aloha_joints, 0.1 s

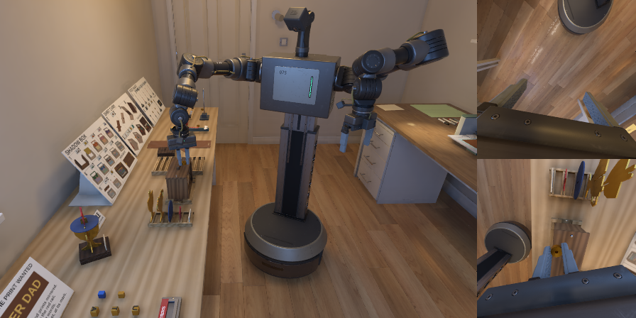R joints 103 27 -122 66 -71 21 -95, 635 -330 198, -1 1 -100, 70 -71 -1, 20. L joints 130 41 -123 112 -74 25 -153, 485 321 338, 0 1 -100, -78 63 1, 110. Torso joints 755. Base. Camera 1545 316 793, -81 -35 -47, -40 92 1
[2.267, 0.711, -2.154, 1.954, -1.297, 0.436, -2.668, 1.00, 1.792, 0.470, -2.122, 1.159, -1.231, 0.368, -1.650, 0.18, 0.755, 0.000, 0.000, 0.000]

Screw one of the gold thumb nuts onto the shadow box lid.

[2.267, 0.710, -2.154, 1.955, -1.297, 0.437, -2.668, 1.00, 1.766, 0.425, -2.182, 0.986, -1.210, 0.434, -1.775, 0.10, 0.755, 0.000, 0.000, 0.000]
